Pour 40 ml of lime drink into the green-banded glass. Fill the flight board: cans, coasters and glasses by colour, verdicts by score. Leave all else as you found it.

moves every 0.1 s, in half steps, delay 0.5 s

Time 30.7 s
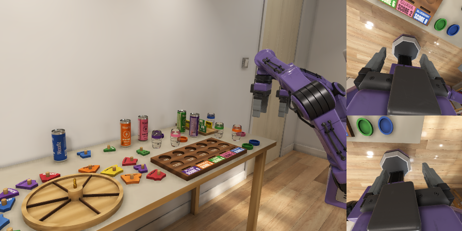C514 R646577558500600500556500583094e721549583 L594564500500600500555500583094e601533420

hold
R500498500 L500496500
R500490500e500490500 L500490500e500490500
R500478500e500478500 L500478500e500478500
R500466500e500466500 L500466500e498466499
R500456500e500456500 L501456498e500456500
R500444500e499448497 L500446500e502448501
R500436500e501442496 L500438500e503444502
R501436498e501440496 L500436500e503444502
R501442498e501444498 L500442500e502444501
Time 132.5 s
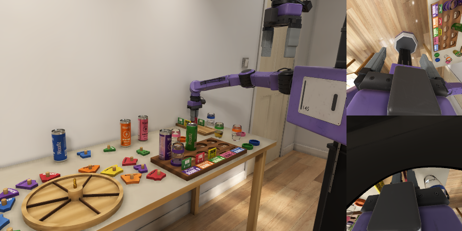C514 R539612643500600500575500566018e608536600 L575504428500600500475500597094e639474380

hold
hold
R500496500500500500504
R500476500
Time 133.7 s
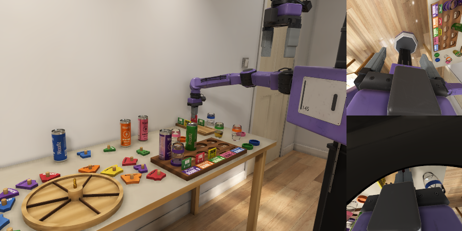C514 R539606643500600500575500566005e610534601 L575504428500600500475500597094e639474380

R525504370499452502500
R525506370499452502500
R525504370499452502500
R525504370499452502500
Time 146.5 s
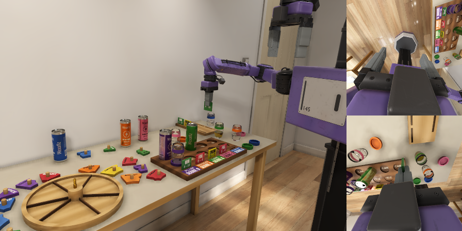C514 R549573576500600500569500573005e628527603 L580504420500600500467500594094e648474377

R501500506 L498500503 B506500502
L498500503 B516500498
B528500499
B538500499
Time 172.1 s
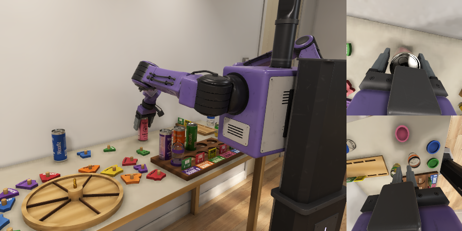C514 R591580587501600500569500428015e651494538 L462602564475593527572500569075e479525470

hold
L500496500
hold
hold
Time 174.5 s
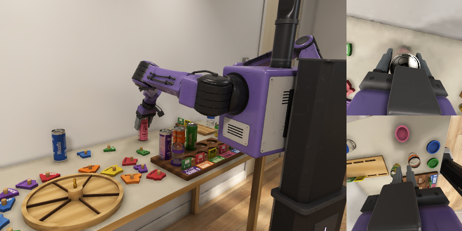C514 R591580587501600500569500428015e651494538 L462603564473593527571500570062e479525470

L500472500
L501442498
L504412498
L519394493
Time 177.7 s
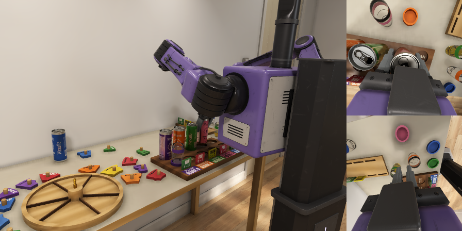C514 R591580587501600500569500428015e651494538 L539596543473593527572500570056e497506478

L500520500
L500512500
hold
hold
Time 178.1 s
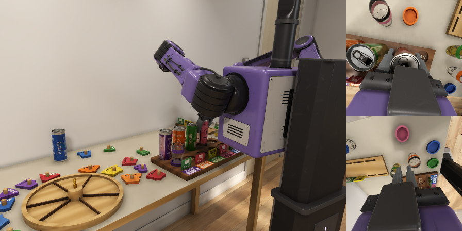C514 R591580587501600500569500428015e651494538 L539597542473593527572500569056e497507479

hold
L501500498500500500511
hold
hold
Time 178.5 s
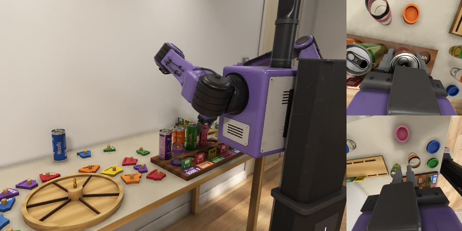C514 R591580587501600500569500428015e651494538 L539601542473593527572500570056e498509480

hold
R510500507 L500488500
R528500516 L500464500
R549498528 L497432501
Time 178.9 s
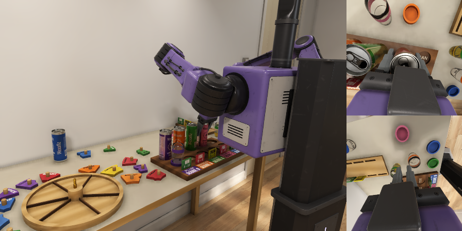C514 R591580587501600500569500428015e651494538 L539601542473593527572500570065e498509480

R561498534 L494404498
R560500533 L478390493500496500500
R550500526e529516500 L451390484498492499500
R532500517 L420410475498488499500
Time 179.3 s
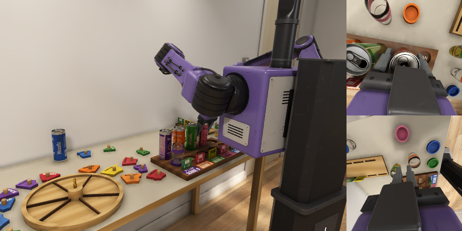C514 R591580587501600500569500428015e651494538 L539601542473593527572500570068e498509480

L391442465500484500500
L373472460500480500500
L365492457500478500500
L362500457500478500500
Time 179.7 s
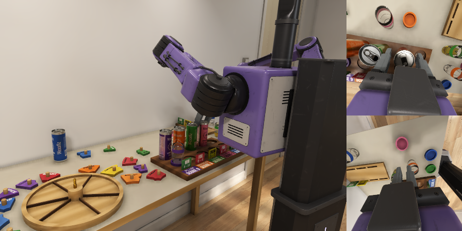C514 R600580593500600500569500428015e656495538 L538587542473592527572500570068e496502475

L362502457499480502500
L361502456499480502500
L361502456499478502500e446516423
L362504455499478502500
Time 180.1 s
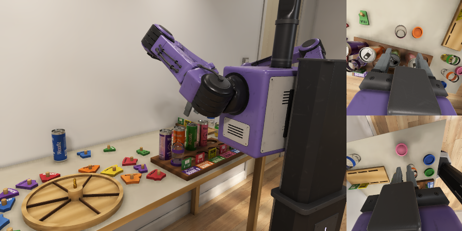C514 R604580595501600500569500428015e659497538 L522575537472593525566500575068e486495464

L362504455500478500500
L362502457500478500500
L362500457500478500500
L363502456499480502500
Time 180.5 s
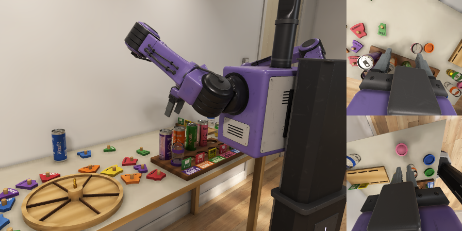C514 R604580595501600500569500428015e658497538 L499575530469593521556500583068e475495450

L363502456499480502500
L363502456499480502500
L362502457499478502500
L362500457499478502500
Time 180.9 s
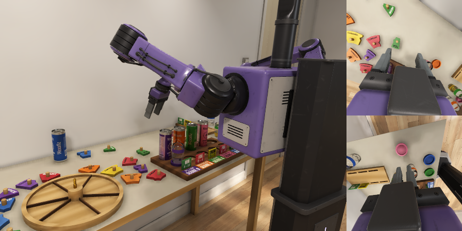C514 R604580595501600500569500428015e658497538 L476575523467593518545499589068e467499437

L362500457500478500500
L365500457500478500500
L365502457500478500500
L365502457499480502500
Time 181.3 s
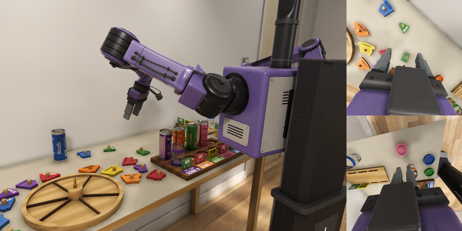C514 R604580595501600500569500428015e658497538 L453576515465593513535500594068e463502428

L363502456501480503500
L363502456501480503500
L363500456501478503500
L365500460500480500500
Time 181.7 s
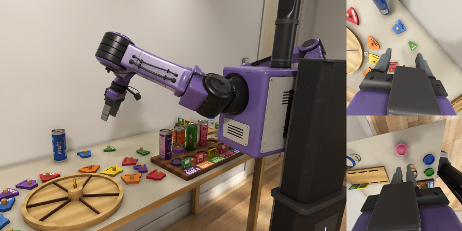C514 R604580595501600500569500428015e658497538 L429576508464593508523500597068e462505423

L367502461500480500500
L389512468502484501500
L424526477501488503500
L460530488
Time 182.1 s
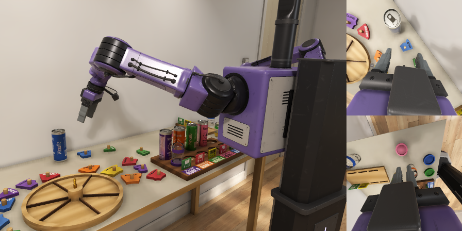C514 R604580595501600500569500428015e658497538 L406576501463593504511500599068e460509423

L485522497
hold
hold
hold
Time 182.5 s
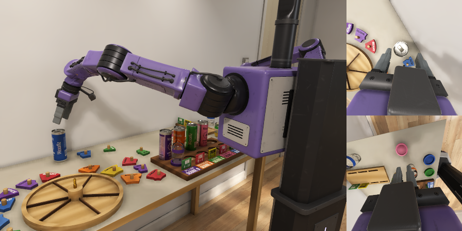C514 R604580595501600500569500428015e658497538 L384577494464593500499500600068e460514432

hold
L500500500
L504512501500500500507
L512534501
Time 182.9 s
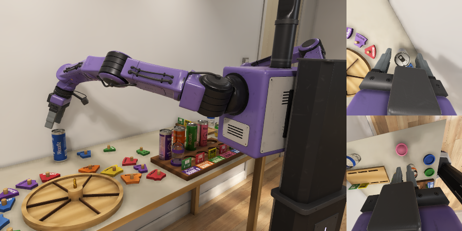C514 R604580595501600500569500428015e658497538 L379581492463593499496500600068e460518436

L516558501
L517570500
L513574499
L509574501
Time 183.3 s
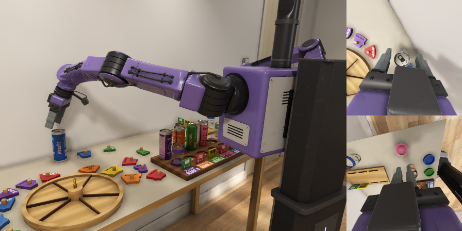C514 R604580595501600500569500428015e658497538 L379581492462593499496500600068e460518436

L504568501
L502556501
L500538500
L500520500
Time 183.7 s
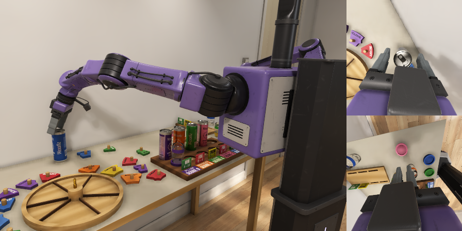C514 R604580595501600500569500428015e658497538 L381589492462593499496500600075e459520435

hold
hold
hold
L500500500500500500494
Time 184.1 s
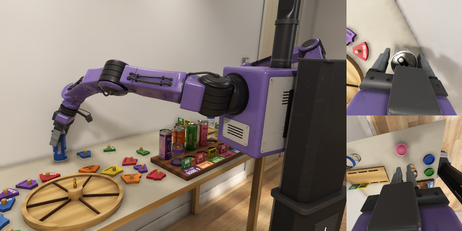C514 R604580595501600500569500428015e658497538 L382600492462593498496500600075e459525436

hold
L500500500500500500494
hold
L501500498500500500494
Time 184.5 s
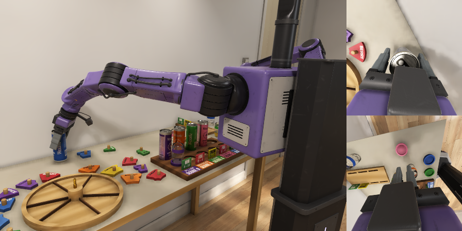C514 R604580595501600500569500428015e658497538 L382603492462593499496500600075e459526436

hold
L500500500500500500494
L500500500
L500496500
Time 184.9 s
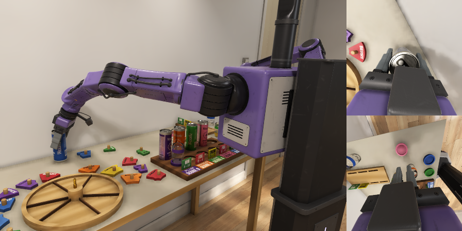C514 R604580595501600500569500428015e658497538 L382603492463593499496500600062e459526436

L500480500
L500458500
L500424500
L504394501
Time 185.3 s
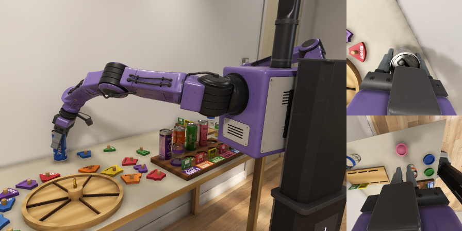C514 R604580595501600500569500428015e658497538 L382603492463593499496500600057e459526436

L520380506500502500500
L542382516500504500500
L576412527500510500500
L604444539500514500500
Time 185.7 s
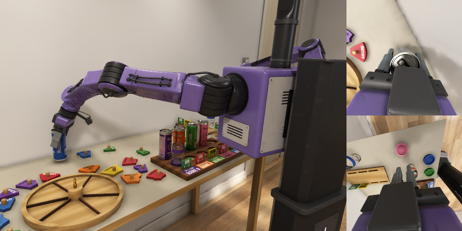C514 R604580595501600500569500428015e658497538 L382601492463593499496500600057e459525436

L624470545500518500500
L632482548500518500500
L635486550498518499500
L635486550498518499500e507480490
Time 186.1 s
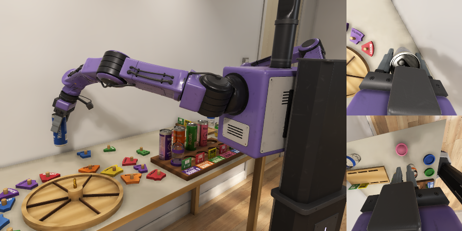C514 R604580595501600500569500428015e658497538 L384583493463593499497500600057e459516432

L635484550501518498500e506482502
L635484550501520498500
L635486550501520498500
L635486550500520500500
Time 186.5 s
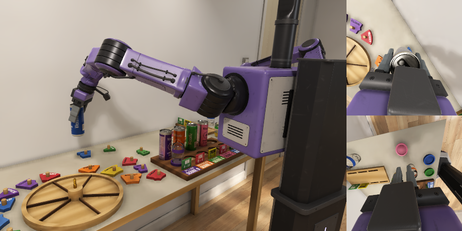C514 R604580595501600500569500428015e658497538 L403576500462592503506500600057e460509425

L636488549500518500500
L635486550500518500500
L633486549500518500500
L633486549501520498500
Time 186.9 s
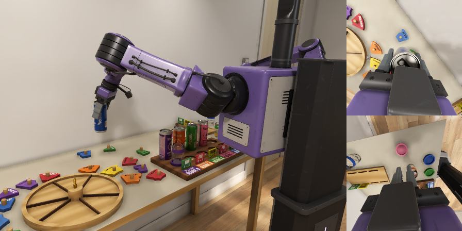C514 R604580595501600500569500428015e658497538 L422574507463593506515500599057e462505424

L633486549501520498500
L634486548501518498500
L634486548500518500500
L633486549500518500500
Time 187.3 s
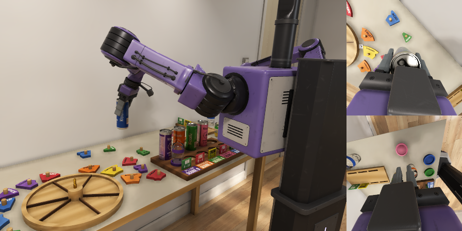C514 R604580595501600500569500428015e658497538 L447572517464593510527500596057e464501430

L633486549500520500500
L633486549500520500500
L633486549501518498500
L633486549501518498500
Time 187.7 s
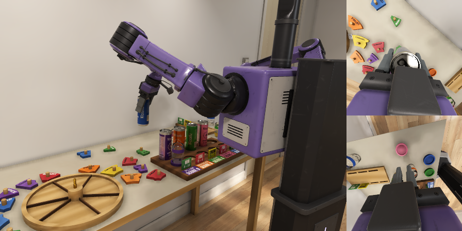C514 R604580595501600500569500428015e658497538 L470569525465593515538500593057e469496439

L633486549501518498500
L632486548500520500500
L632484548500520500500
L632484548500520500500
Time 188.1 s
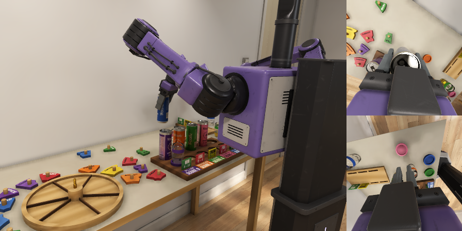C514 R604580595501600500569500428015e658497538 L492567534466592518548500588057e477493450

L634484548501518498500
L633488549501518498500
L630498547501518498500
L619516545501518498500
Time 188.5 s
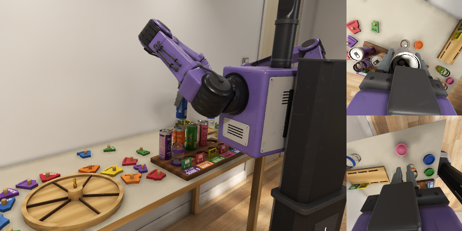C514 R604580595501600500569500428015e658497538 L514565542469593521557500582057e488492462

L589556533
L553594521503508499500
L520624509
L503632502
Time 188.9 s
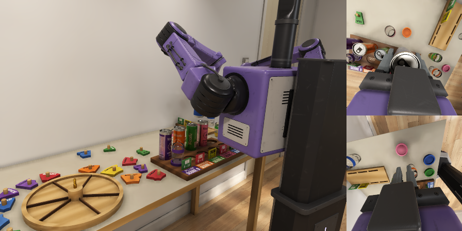C514 R604580595501600500569500428015e658497538 L537563550471593524565500576057e502492473

L498622499
L498600499500500500500
L498564499
hold
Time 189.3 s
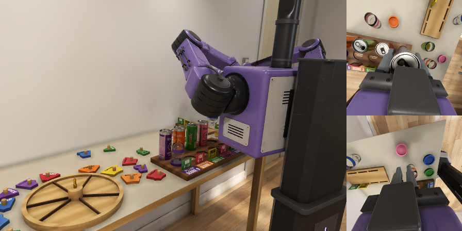C514 R604580595501600500569500428015e658497538 L554570556474593526571500570057e514499481

hold
hold
hold
L500498500
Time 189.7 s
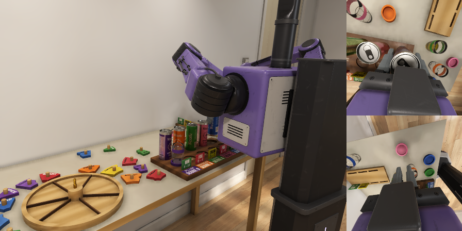C514 R604580595501600500569500428015e658497538 L555591556474593527572500570057e514509485

hold
hold
L501504498
L501508498
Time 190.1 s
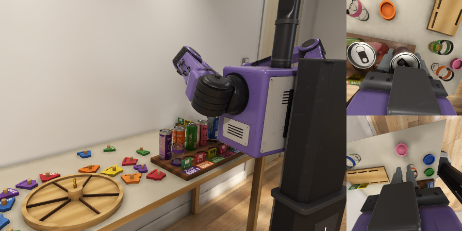C514 R604580595501600500569500428015e658497538 L554595556474593527572500570057e515511486

L501516498
L500522500
L498524499
L498520499
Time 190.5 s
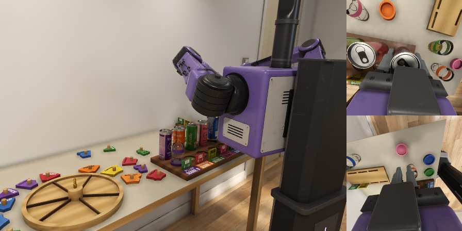C514 R604580595501600500569500428015e658497538 L554595557474593527572500570057e515511486

L501512498
hold
hold
hold
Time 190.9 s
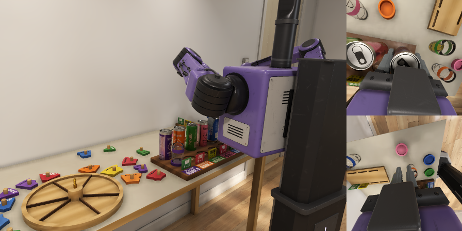C514 R604580595501600500569500428015e658497538 L554598557474593527571500570057e515513487

R500498500500500500540 L500500500500500500511
R500498500500500500540
R500498500500500500540
R498500499500500500524
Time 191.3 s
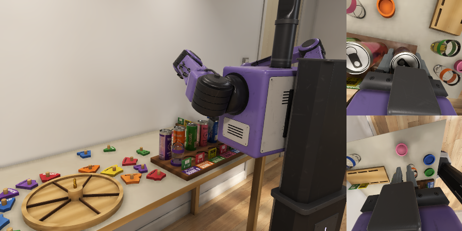C514 R604580595501600500569500428015e658497538 L554601557474593527572500570057e515514487

hold
hold
L499496497
L499474497
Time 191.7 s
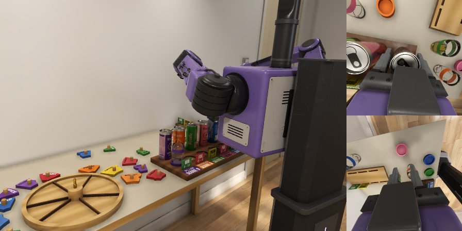C514 R604580595501600500569500428048e658497538 L554601557474593527572500570068e515515487

L498448499
L498418499
L491398496
L468392486
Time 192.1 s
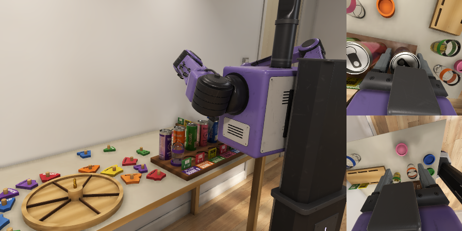C514 R604580595501600500569500428072e658497538 L554601557474593527572500570068e515515487

R497500498500498500500 L442400475
R469506489500488500500 L411428464
R437514479503476499500 L389458454
R403520468503464499500 L376486448
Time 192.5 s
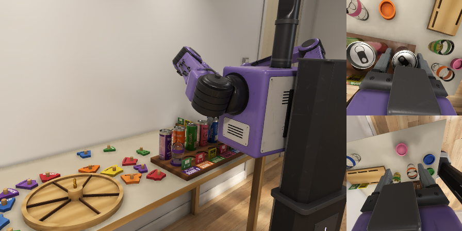C514 R604580595501600500569500428072e658497538 L554594556474593527572500570068e514511486

R388524463504458498500e431506521 L370500446
R378526459503454499500e425512522 L370506446
R378528459503452499500e422516519 L371508444
R375528459503452502500e417518516 L373508445
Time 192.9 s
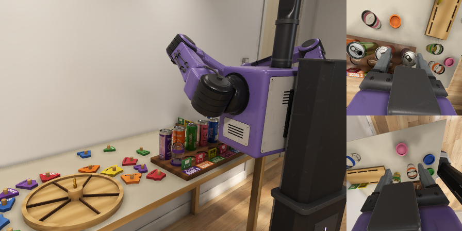C514 R603581594501600500571500429072e658497538 L547577553474593527572499570068e507500479

R375528459504452501500e412520513 L373508445
R374528458504452501500e410524509 L373506445
R375528459504454501500e407528505 L373506445
R375528459504454501500e406534499 L373508445
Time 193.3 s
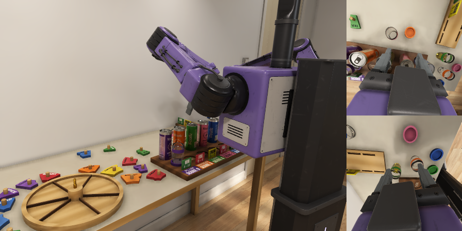C514 R585584589502600502585500447072e647497541 L526576544474593528572499570068e490496468

R377528460504452501500e407540495 L373506445
R375528459504452501500e405546491 L373506445
R375528459503452499500 L374506446
R375528459502454501500 L376506448
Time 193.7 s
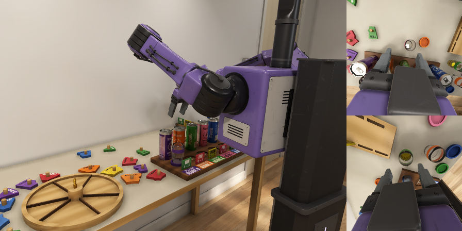C514 R564589582501600504596500472072e632500544 L504577536474593528572499570068e476496454

R380532460503454502500 L384506450
R395546465503460502500 L406504460
R419560474504468501500 L433504471
R450564485503480499500 L462502484
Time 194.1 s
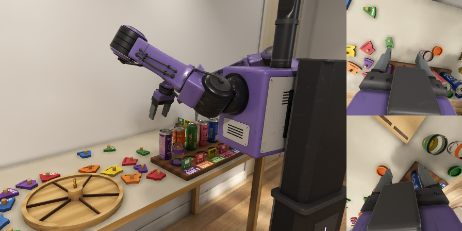C514 R544594575500600506600500500072e616507543 L482578526474593527572499570068e467500437

R476558496502490501500
R492538502
R499518502
hold
